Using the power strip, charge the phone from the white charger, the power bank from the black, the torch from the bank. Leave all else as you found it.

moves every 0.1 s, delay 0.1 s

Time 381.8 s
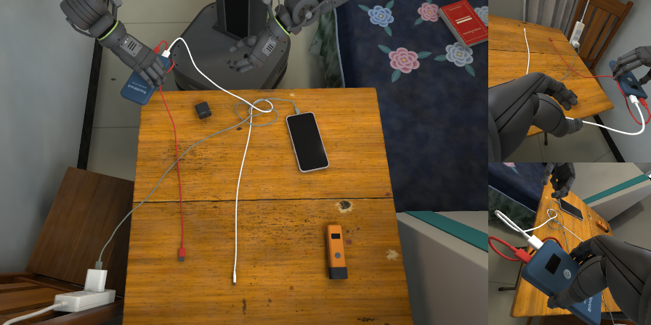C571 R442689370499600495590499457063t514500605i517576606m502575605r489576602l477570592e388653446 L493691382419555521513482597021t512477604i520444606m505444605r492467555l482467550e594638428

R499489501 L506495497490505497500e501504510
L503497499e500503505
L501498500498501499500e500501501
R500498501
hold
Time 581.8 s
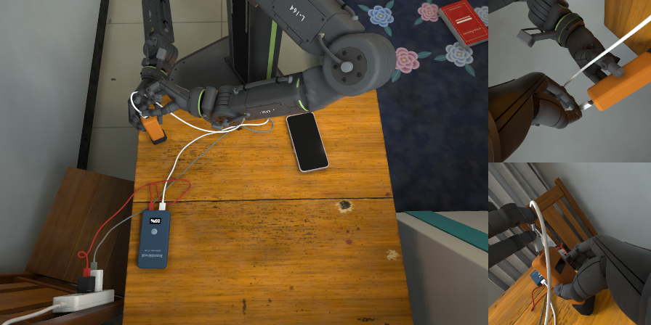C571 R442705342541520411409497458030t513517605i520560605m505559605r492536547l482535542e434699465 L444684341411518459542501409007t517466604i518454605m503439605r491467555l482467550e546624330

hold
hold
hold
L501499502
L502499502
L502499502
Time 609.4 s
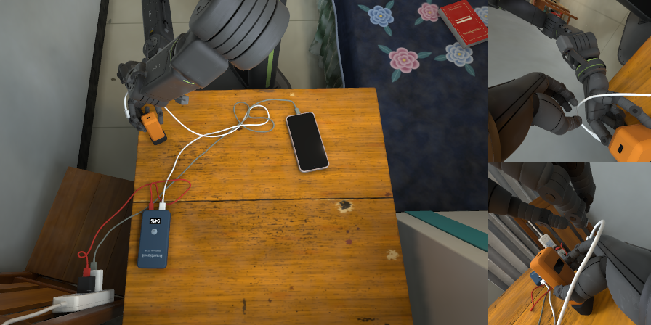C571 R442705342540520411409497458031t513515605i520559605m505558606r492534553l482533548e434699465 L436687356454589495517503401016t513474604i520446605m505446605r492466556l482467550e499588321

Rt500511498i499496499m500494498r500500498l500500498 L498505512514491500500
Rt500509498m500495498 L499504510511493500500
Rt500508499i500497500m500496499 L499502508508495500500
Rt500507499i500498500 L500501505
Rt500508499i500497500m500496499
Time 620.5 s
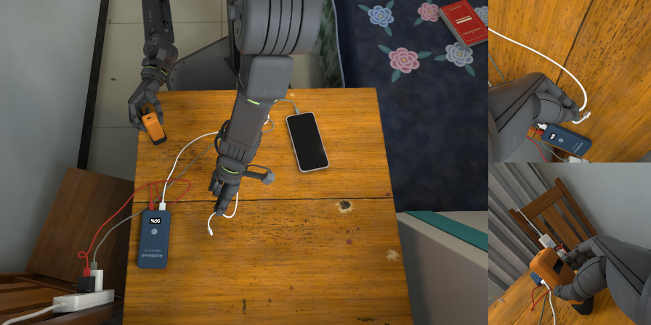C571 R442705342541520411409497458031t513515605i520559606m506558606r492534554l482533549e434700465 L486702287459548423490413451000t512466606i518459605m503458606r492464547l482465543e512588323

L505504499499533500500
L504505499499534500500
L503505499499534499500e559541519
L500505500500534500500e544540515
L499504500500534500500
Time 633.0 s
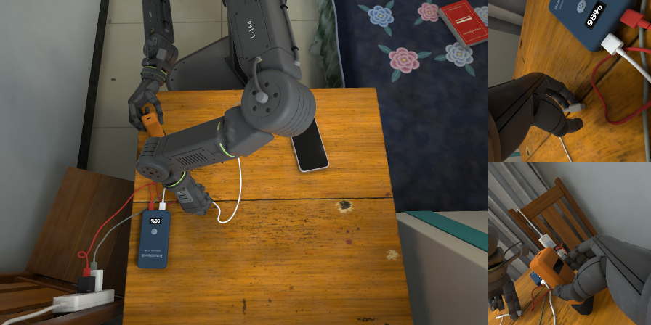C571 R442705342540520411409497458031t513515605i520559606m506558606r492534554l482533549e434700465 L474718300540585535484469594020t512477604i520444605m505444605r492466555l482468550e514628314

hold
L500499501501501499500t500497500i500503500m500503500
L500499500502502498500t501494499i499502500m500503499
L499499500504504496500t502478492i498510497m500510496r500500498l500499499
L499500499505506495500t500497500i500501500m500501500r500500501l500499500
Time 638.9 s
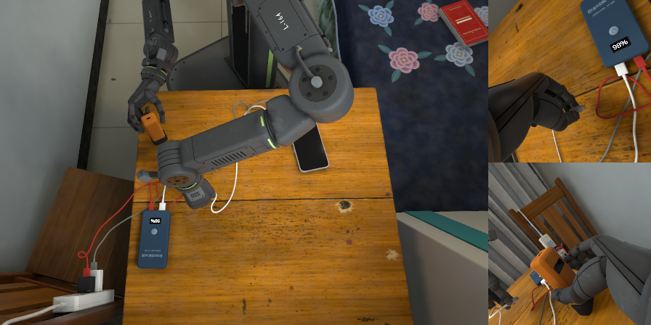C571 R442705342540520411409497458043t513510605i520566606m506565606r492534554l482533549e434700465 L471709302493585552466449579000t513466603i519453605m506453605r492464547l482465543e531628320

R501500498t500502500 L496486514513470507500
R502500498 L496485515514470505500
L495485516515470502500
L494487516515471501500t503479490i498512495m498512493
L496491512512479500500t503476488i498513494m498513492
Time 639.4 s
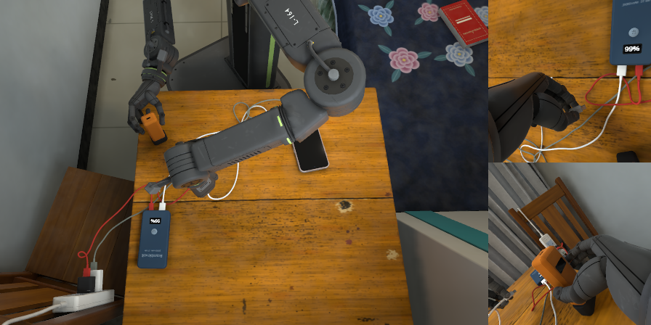C571 R442705341540520411409497458040t513513604i520566605m506566605r492534555l482533550e435699464 L468704308461573556445433549000t513466603i519453605m506453605r492464547l482465543e537628323

Lt504473485i497515493m500514491
L499497503t504473485m501512494
Lt503480490i497511495m501508496
Li499512495
Lt502479490
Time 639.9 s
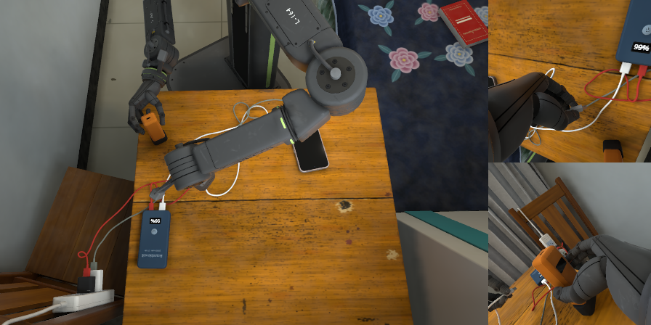C571 R442705341540520411409497458040t513513604i520566605m506566605r492534555l482533550e435699464 L466701311451567556437428531000t514465603i519452605m505455604r492464547l482465543e538628324

Rt500505500i500495500m499495500 L499497504502496499500
L497494508508487498500
Rm500495500 L495490513513479496500
Rt500504499i499499500m500498499 L493489515516474495500
Rt502523494i498490498m500489496r500500499l500500499 L492488516517472494500
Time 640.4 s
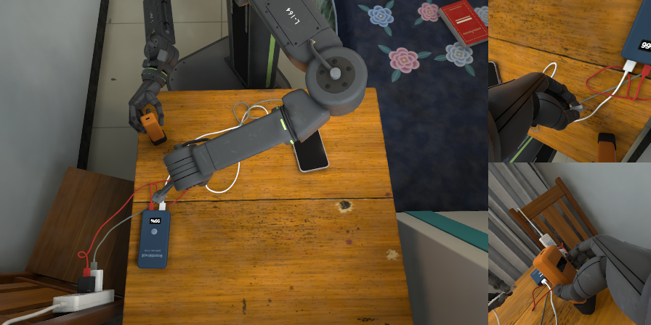C571 R442705341540520411409497458032t513517604i520562605m505561606r492534555l482533550e435699464 L465699313445564554432428515000t514465603i521453605m505455604r492464547l482465543e537628324

Rt504540482i498480494m499481491r500500497l500500498 L491488516518472493500
Rt506545475i498475491m499476489l501500498 L490488516519473492500t503476487i496514494m499511494
Rt505541478i498477492m499478490l501500498 L489489516520474491500t502477488i496513495m499510495
Rt504538482i497478493m499479491r500500498l501501498 L487491517520475491500t503476487i497514494m500511494
Rt503532487i497482495m499482494r500500498 L485493517521475491500t504473485i498517493m501511494
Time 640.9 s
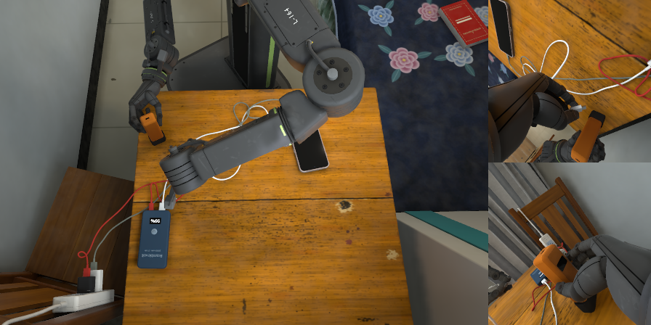C571 R442705341540520411409497458027t513520604i521561605m505560605r492534552l482533547e435699464 L460695319432558545427438470000t513464603i518452605m503456603r492464547l482465543e536627323

Rt502524492i498486497m500486496r500500498l500500498 L483495516522476493500t503479490i499514495m501508496
Rt501517495i499491498m501491497r500500498l500500498 L482496516523476495500
Rt501512497i499493499m501493498r500500498 L484496515523476498500t503475487i496515493m499511494
Rt500509498i499495499m500495499r500501498l500500498 L488495514523475501500t504473484i495517492m501512493
Rt500507499i499496499m500496499r500501498 L493493513523475504500t505471482i494518491m500513492
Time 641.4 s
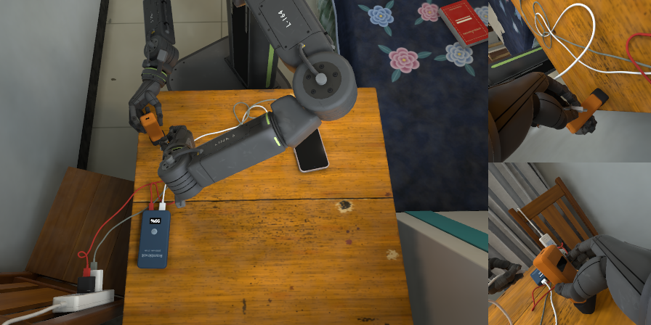C571 R442705341540520411409497458029t513519604i520561605m506560605r492534549l482534545e435699464 L453693325422551537440459431000t513463603i523454605m505457603r492464547l482465543e533627321

Rt500506499i500497499l500501499 L496492512522475507500t505471482
Rt500511498i500495499m500495498r500501500 L499491512521475509500i498520491
Rt501517496i499492499m500492498 L500491511521475510500m500511494
Rt502524493i499489498m499489497r500501500 L501490512520474510500
Ri499488497 L501490511519473509500e523499516
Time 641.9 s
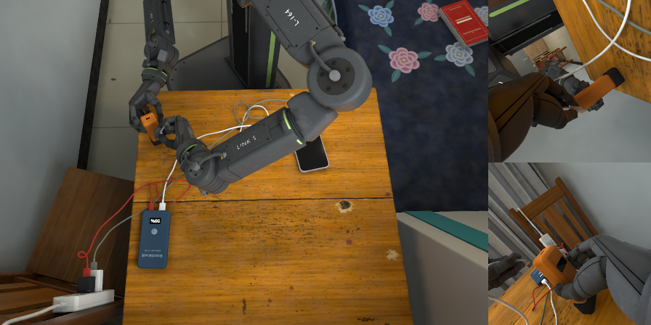C571 R442705341540520411409497458029t513518604i520560605m506560605r492535548l482535543e435699464 L451690329409535523468478408000t512462603i519452606m504459602r492464547l482465543e539628325

Rt501521494i499489498r499501499 L502489512518472508500e523498518
Rt501518495i499491498m500491497l500500499 L502489512517472507500e524494519
Rt501515496i499493498m500493497 L502489512517471506500e524496521
Rt500512497i499494498m500494498 L502489513516471506500e522495520
Rt500510498i499495499m500495499 L496490516514474505500e515498515
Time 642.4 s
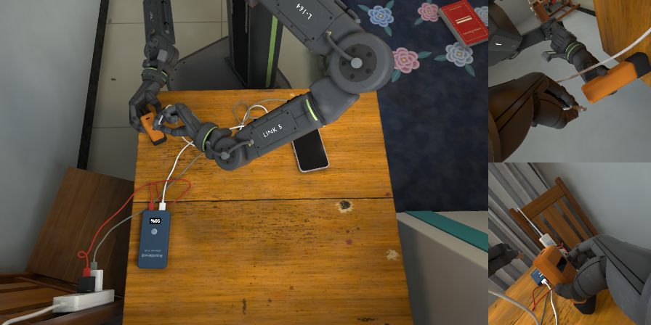C571 R442705341540520411409497458029t513518604i520560605m505560605r491536547l482535543e435699464 L451685332403522489512504401000t513463603i519451606m505461602r492464547l482465543e549627332

Rt501513497i499494499m500494498 L488493521511479504500e506500506
Rt501519495i499491498m500491497 L482496523508486502500t504473484i497520491m499508495e496502496
Ri499490498 L480499522t503478489i498517493m500506497e489502489
Rt501521495i499489498m499490497 L484500517t503479489i497516493e488501488
hold
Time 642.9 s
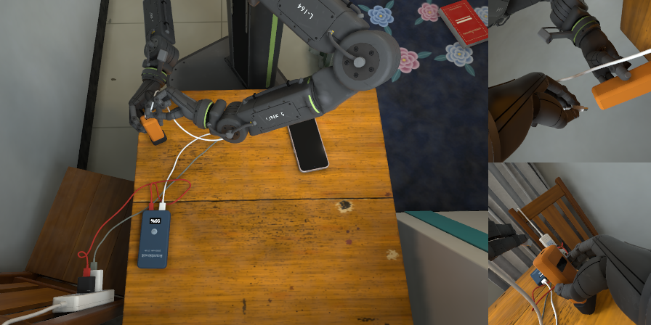C571 R442705341540520411409497458029t513518604i520560605m505560605r491537547l482535543e435699464 L446683339407521469534517408000t514463603i521452606m506461602r492464547l482465543e551627334

Rt501520495i499490498
Rt501517496i500491498m500492498
Rt501513497i500493499m500493499
Rt500511498i500495499m500495499
Rt500508498i500496499m500496499
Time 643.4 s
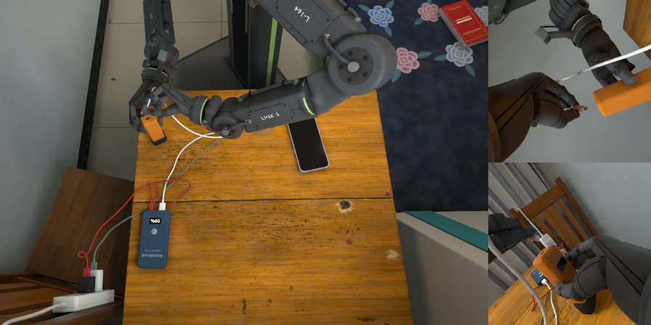C571 R442705341540520411409497458029t513518605i520560606m505560606r491537547l482535543e435700464 L445683341407521469534518408000t514463603i520451606m506462602r492464547l482465543e549627332

hold
Rt500507498l500500501
Rt500509498r500499501
Rt501514497i499493499m500493498
Rt501518496i499491498m500491497
Rt502521494i499490497m500490496r500500499
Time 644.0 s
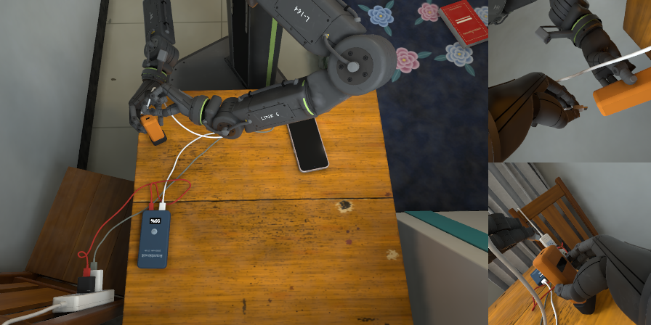C571 R442705341540520411409497458029t513518604i520560605m505560606r491536548l481535543e435700464 L445683341407521469534518408000t514463603i520451606m506462602r492464547l482465543e549627332

Rt501520495i499490498
Rt501519495i499491498m499491497l501500499
hold
Rt501517496i499492498m499493498
Rt501515496i499493498
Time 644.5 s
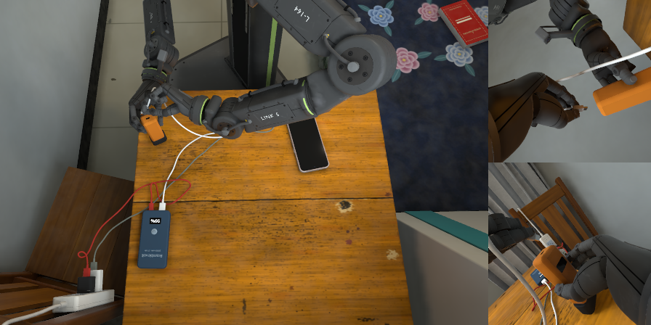C571 R442705341540520411409497458029t513518604i520560605m505559605r491536547l482535543e435700464 L445683341407521469534518408000t514463603i520451606m506462602r492464547l482465543e549627332

Rt501514497m500494498r500501500
Ri499494499
Rt501517496i499492499m500493498
Rt501518495i499491498m500492497
Rt501518496m500492498
Rt501516496i499492498
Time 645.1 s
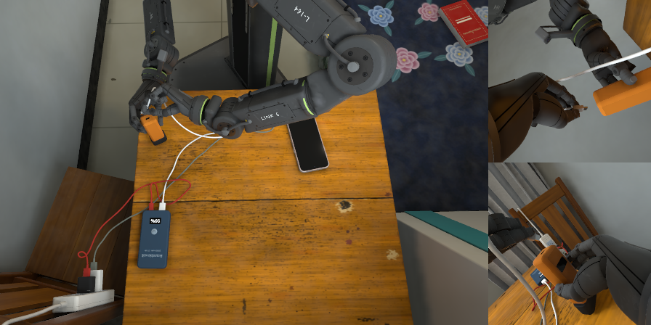C571 R442705341540520411409497458029t513518604i520560605m505560605r491536547l482535543e435700464 L445683341407521469534518408000t514463603i520451606m506462602r492464547l482465543e549627332

hold
Rt501514497i499493499m500493498
Rt501513497
Rm500494498
Rt501512498i500494499
Rt501511498m499495499
Rt501510498i500495499
hold
Rt500509499m500496499
hold
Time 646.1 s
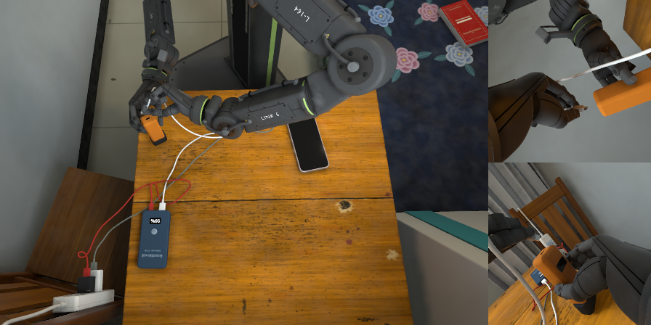C571 R442705341540520411409497458030t513518604i521560606m505560606r491536547l482535543e435700464 L445683341407521469534518408000t514463603i520451606m506462602r492464547l482465543e549627332

hold
Rt500508498i499496499
Rt500506499i499497499m500497499r500499501l500500501
Rt500505499i499498499m500498499l500500502
Rt500509498i500496499m500496499r500499502l500499502
Rt501514497i500493499m500494498r500500501
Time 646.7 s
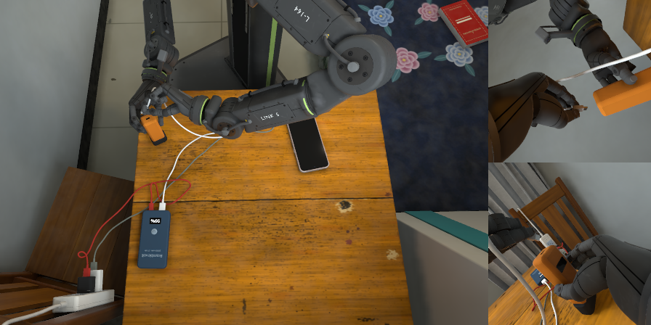C571 R442705341540520411409497458031t513517605i520561605m505560606r491536548l482535544e435700464 L445683341407521469534518408000t514463603i520451606m506462602r492464547l482465543e549627332

Rt501520495i499490498m500490497l501500500
Rt502522494i499489498m500489497r500501499l500501499
Rt501520495m499490497r500501498
hold
Rl500500499
hold
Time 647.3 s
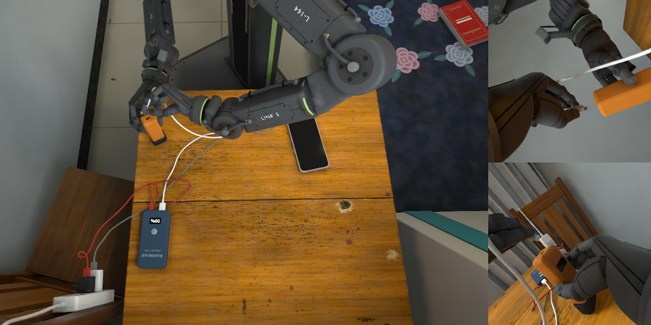C571 R442705341540520411409497458029t513518605i520560605m505560606r492536547l481535543e435700464 L445683341407521469534518408000t515463603i520451606m506462602r492464547l482465543e549627332

hold
Rt501515496i499493498m500493498
Rt501511498i499495499m500495499
Rt501509498i499496499m500496499
Rt500508499m500497499
Rt500507499i500496499l501500501
Rt500509498m500496498r500499501
Rt501512498i500495499m500495499
Rt501514497i499493499m500494498r500500499
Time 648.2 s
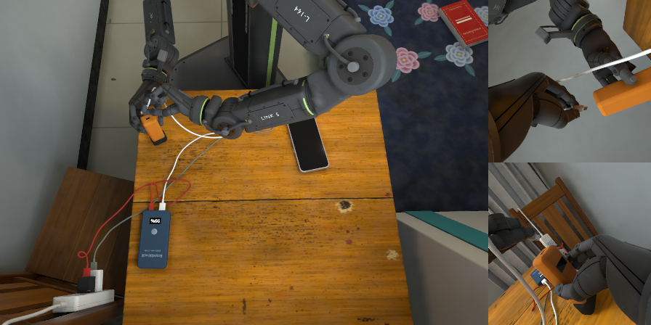C571 R442705341540520411409497458030t513517605i520560605m505560605r492536547l482535543e435700464 L445683341407521469534518408000t515463603i520451606m506462602r492464547l482465543e549627332

Rt501518496i499491498m500492498r500501499l500500499
Rt501517496
Rt501515496i499492498
Rt501513497i499493499m500494498
Rt500512498i499494499
hold
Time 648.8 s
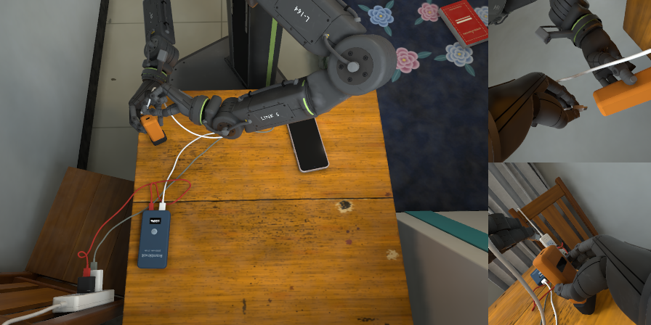C571 R442705341540520411409497458029t513518604i520560605m505560606r492536547l482535543e435700464 L445683341407521469534518408000t515463603i520451606m506462602r492464547l482465543e549627332

Rt500511498m500495499
Rt500510498i500495499m500496499
Rt500508498i500496499
Rt500507499i500497499m500497499l500500501
Rr500499501
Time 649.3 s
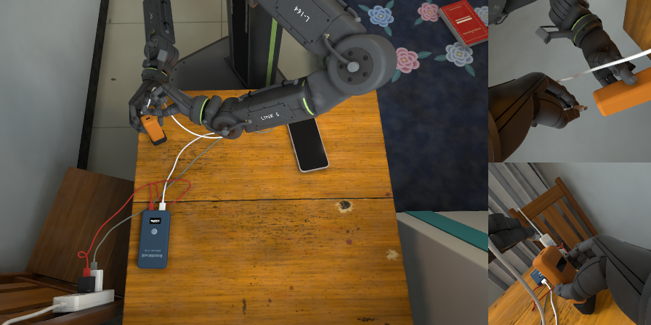C571 R442705341540520411409497458030t513517605i520560605m505560606r492536547l482535543e435700464 L445683341407521469534518408000t515463603i520451606m506462602r492464547l482465543e549627332

Rt501511498i499495499m500495499
Rt501516497i499492499m499493498
Rt501517496m499492498
Rt501516496r500501499
Rt501512497i499493498m500494498l500500499
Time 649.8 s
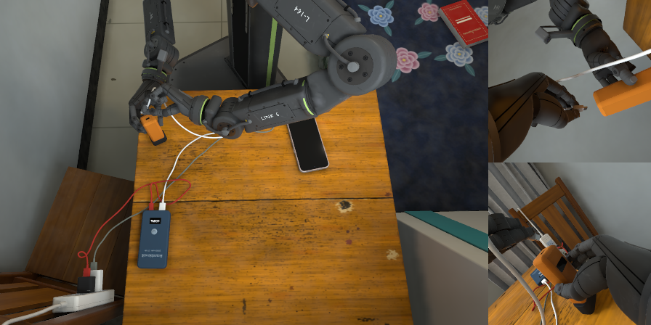C571 R442705341540520411409497458029t513518605i520560605m505560606r492535548l481535544e435700464 L445683341407521469534518408000t515463603i520451606m506462602r492464547l482465543e549627332

Rt500509498i499495499m500495499
Rt500507499i500496499m500496499
Rt500509498i500495499r500499501l501500501
Rt501510498m500495499
Rt501511498r499500500l501500500
Rt501512498i499494499m500494498
Rl500500499
hold
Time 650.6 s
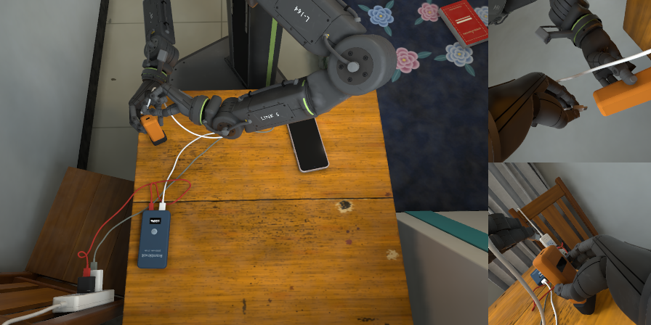C571 R442705341540520411409497458030t513518605i520560605m505560606r491536548l482535543e435700464 L445683341407521469534518408000t515463603i520451606m506462601r492464547l482465543e549627332

Rr500500499
hold
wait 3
Rt500510498i500495499m500496499
Rt500509498
Ri499496499r500500501l500500501
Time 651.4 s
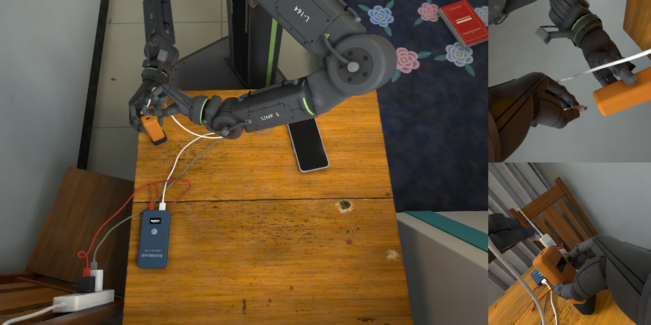C571 R442705341540520411409497458030t513518605i520560605m505560606r491536547l482535543e435700464 L445683341407521469534518408000t515463603i520451606m506462601r492464547l482465543e549627332

Rt500508498i499496499
Rt500511498i499495499
Rt501515497i499493499m500494498
Rt501520495i499491498m500491497
Rr500500499
Rt501517496m500492497l500500499
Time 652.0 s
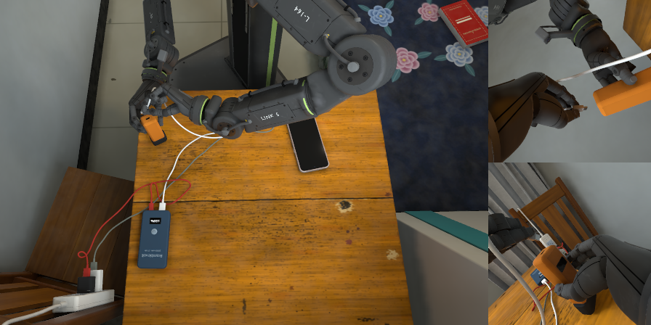C571 R442705341540520411409497458029t513518604i520560605m505560606r491536548l481535543e435700464 L445683341407521469534518408000t515463603i520451606m506462601r492464547l482465543e549627332

Rt501515497i499492498m499493498
Rt501514497i499493498
Rt501513498m500494499
Rt501512498i500494499m500495499
hold
Rt500511497i500495499
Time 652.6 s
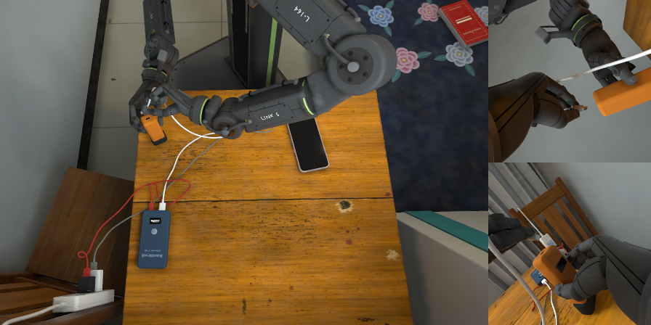C571 R442705341540520411409497458030t513518605i520560605m505560606r491536547l481535543e435700464 L445683341407521469534518408000t515463603i520451606m505462601r492464547l482465543e549627332

Rt500509498i499496499m500496498
Rt500507499m500497499r500500501l501500501
Rt500509499m500496499
Rt501515497i500493499m500493498
Rt501520495i499490498m500491497
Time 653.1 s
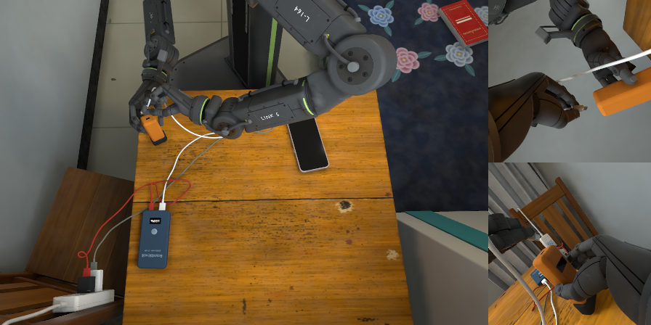C571 R442705341540520411409497458029t513518605i520560605m505560606r491536548l482535543e435700464 L445683341407521469534518408000t515463603i520451606m505462601r492464547l482465543e549627332

Rt501518495i499491498r500500499
Rt501515497i499492499m500493498
Rt500512498i499494499m500494499l500500499
Rt500510498r500501499
Rt500508498i500495499m499496499
Rt500507499i500496499r500500501l500500501
Rt500505499i500497499m500497499r500499502l501500502
Rt500506499r500499502l501499502
Rt500509498i499496499m500496498
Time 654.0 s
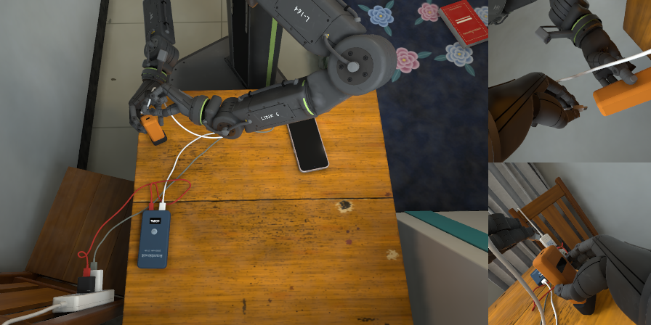C571 R442705341540520411409497458030t513517605i520560605m505560606r492536548l482535544e435700464 L445683341407521469534518408000t515463603i520451606m505462601r492464547l482465543e549627332

Rt501513497i499494499m500494498
Rt501518496i499492499m500492498r500500499l500501499 L500499501500500499500
Rt502521495i499490498m500490497 L500499501501499497500
Rr500501498 L500499501503498494500
Rt501516496i499491498m499492497l500500499 L499499501505497491500e502492500
Rt500512498i500493499m499493498 L499499500506497488500
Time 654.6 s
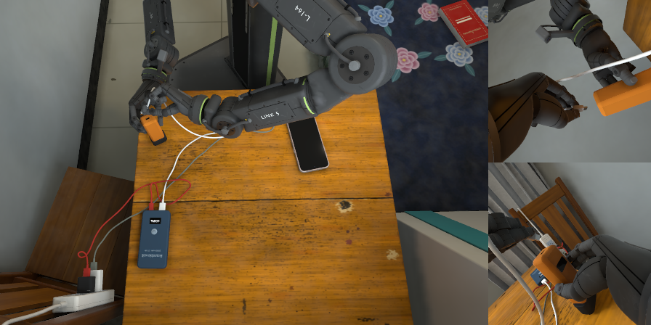C571 R442705341540520411409497458029t513518605i520560605m505560606r492536548l482535544e435700464 L445683341408524469536518408000t515463603i520451606m505462601r492464547l482465543e549627333

Rt500509498i500495499m500495498 L499499500506496486500
Rt500508499i500496499m500496499 L499499500507496485500
Rt500506499i499497499m500497499r500500501l500500501 L499499500507496484500
Rr500499502 L498498500508496484500
Rt500508498l501500502 L498499499508496484500
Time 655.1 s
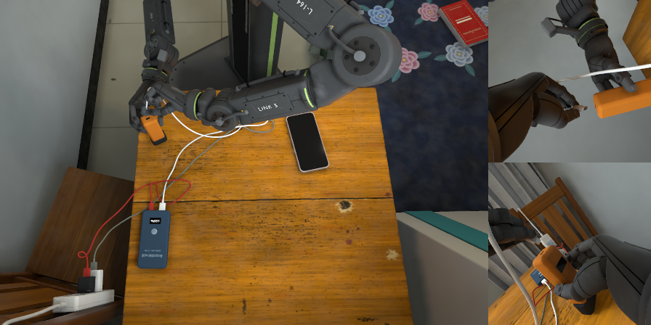C571 R442705341540520411409497458030t513517605i520560605m505560606r492536547l482535543e435699464 L444684340416544468543519412000t515463603i520451606m505462601r492464547l482465543e550623333

Rt501512498i500495499m500495499l501500501 L498499500508495484500
Rt501515497i500493499m500493498r500500499 L498499499508496483500
Rt501520495i499490498m500491497l500500499 L498499500507496484500
Rt501518496i499491498r500501498 L498499500507496485500
Rt501515497i499492499m500492498 L498499500506496488500
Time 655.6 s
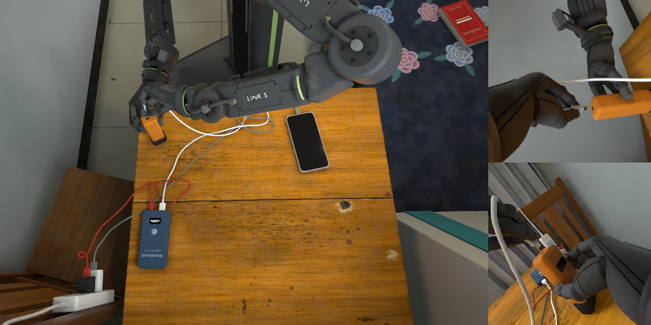C571 R442705341540520411409497458029t513518605i520560605m505560606r492535548l482535544e435699464 L444684340431565469552517417000t515463603i520451606m505462601r492464547l482465543e546616330

Rt501513497i499493498m500493498l500501499 L498498500505497490500
Rt500510498i499494499m500494499 L498498500503498493500
Rt500508499i500496499m500496499
Rt500507499r500500501l500499500
Rt500506499i500497500m500497499l501499501 L500499501
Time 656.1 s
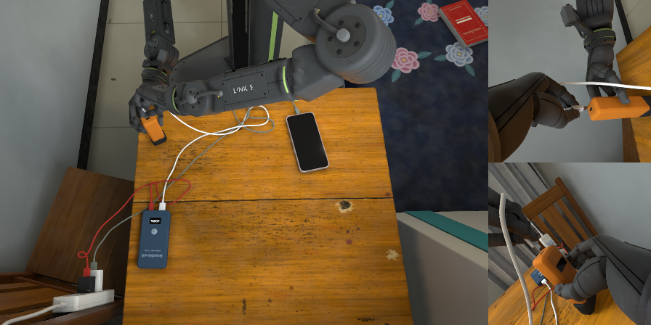C571 R442705341540520411409497458030t513518605i520560605m505560606r492536547l482536543e435699464 L444685339441575471558514420000t515463603i520451606m505462601r492464547l482465543e540609327

Rt500506499r500499502l501499502
Rt500505499r500499502
Ri499498499r500499502l500499502
Rr500499502l500499502
Rm500498499
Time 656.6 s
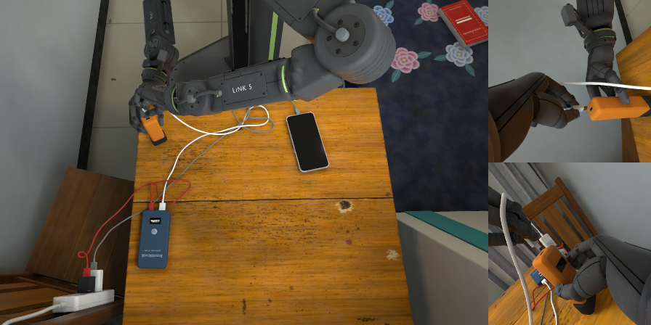C571 R442705341540520411409497458031t513517605i520560605m505560606r492535550l482534545e435699464 L444685339442576471558514420000t515463603i520451606m505462601r492464547l482465543e540609327

Rr500500501
hold
Rt501509499i500495500m499495499r500500501l500500501
Rt502517496i499492498m499491497r499500500l500501500
Rt502525493i499487497m499487496r500501498l500501499
Rt502522494i499489498m500489497r500500498l501501498
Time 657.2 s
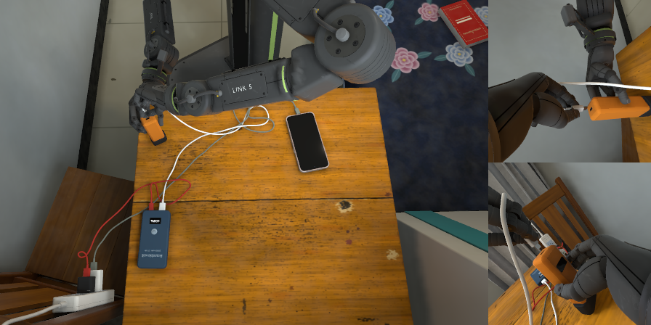C571 R442705341540520411409497458030t513518605i520560605m505560606r492534552l482533547e435699464 L444685339442576471558514420000t515463603i520451606m505462601r492464547l482465543e540609327

Rt501519495i499491498m500491497r500500498
Rt501516497i499493499m500493498r500500498l500501498
Rt501512498i499495499m500495499
Rt500509498i500496499m500496499r500501498l500500498
Rt500507499i500497499m500497499l500500499
Rt500506499r500500501l500500501
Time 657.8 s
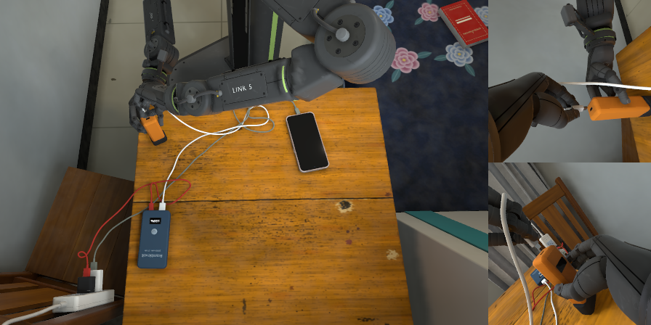C571 R442705341540520411409497458030t513517605i520560605m505560606r492535548l482535543e435699464 L444685339442576471558514420000t515463603i520451606m505463601r492464547l482465543e540609327

Rl500499502
hold
Rt500507499r500500501
Rt500508499
Rt500509499m500496499
Rr500500499
Rt500508499
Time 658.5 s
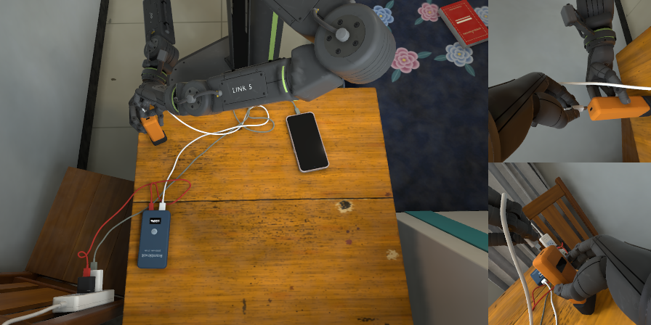C571 R442705341540520411409497458030t513517605i520560605m505560606r492535549l482534545e435699464 L444685339442576471558514420000t515463603i520451606m505463601r492464547l482465543e540609327

Rt500506499m500497499
Rt500505499i500498500m500498499r500500501
Rt500504499r500500502l501500501
hold
Rt500507498i499496499m500496499r500499502
Rt501512498i499494499m500494499r499500500
Rt501517496i499492498m500492497r500500498l500500499
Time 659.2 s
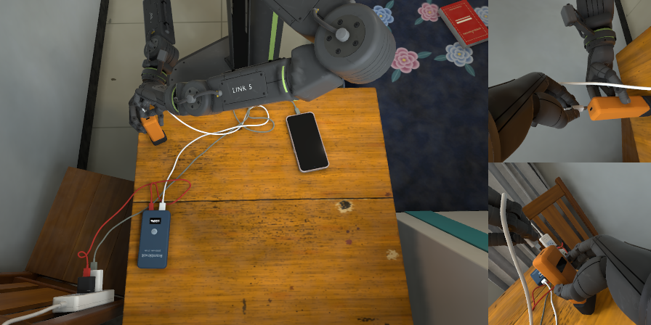C571 R442705341540520411409497458031t513517605i520561605m505560605r492535551l482534546e435699464 L444685339442576471558514420000t515463603i520451606m505463601r492464547l482465543e540609327

Rt502522494i499490497m500490496l500500498
Rt501520495i499490498m500490497
Rt501519495i499491498m499491497r500501498l500501498
Rm499492498
Rt501516496i499492499
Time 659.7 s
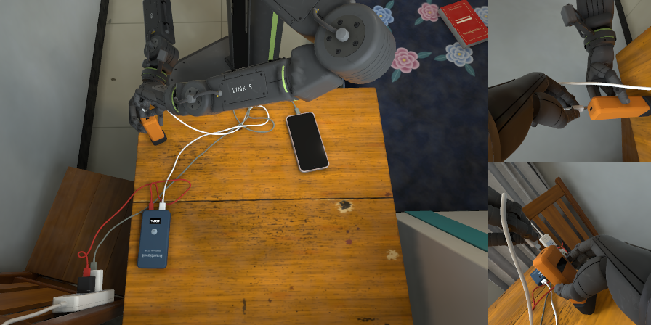C571 R442705341540520411409497458029t513518604i520560605m505559605r492535548l482534543e435699464 L444685339442576471558514420000t515463603i520451606m505463601r492464547l482465543e540609327

Rt501515497i499493499m500493498
Rt501513497
Rt501511498i500494499m500494499r499501499
Rt500509498i500495499m500495499
Rt500508499i500496499m500496499
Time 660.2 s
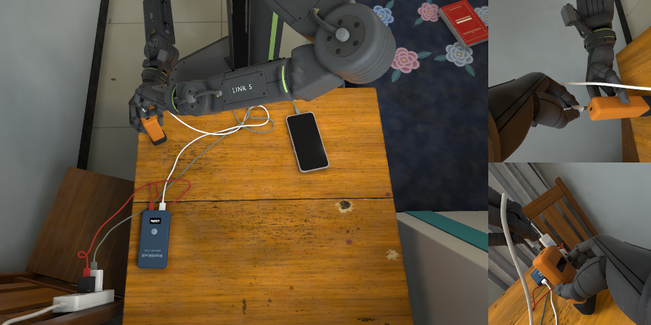C571 R442705341540520411409497458030t513518605i520560606m505560606r491536547l482535543e435699464 L444685339442576471558514420000t515463603i520451606m505463601r492464547l482465543e540609327

Rt500506499i500497499m500497499r500499501l500500501
Rr500499502
Rt500508499l501499502
Rt501512498i499495499m500495498l501500501
Rt501514497i499493499m500493498r500500499
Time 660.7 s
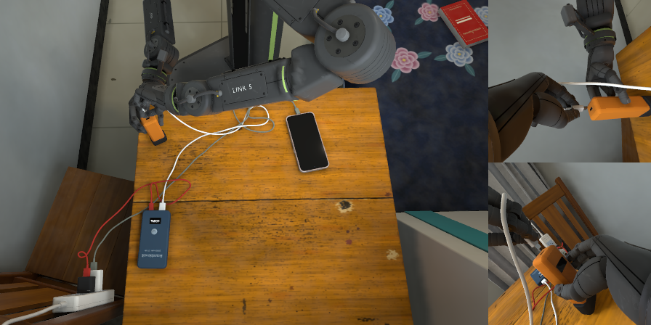C571 R442705341540520411409497458030t513517605i521560605m505560606r491535549l482534544e435699464 L444685339442576471558514420000t515463603i520451606m505463601r492464547l482465543e540609327

Rl500501499
Rr500501498
Rt501512498i499494499l500500499
Rt500510498i499495499m500495498
Rt500509498m500495499
Rt500508499i500496499m500496499
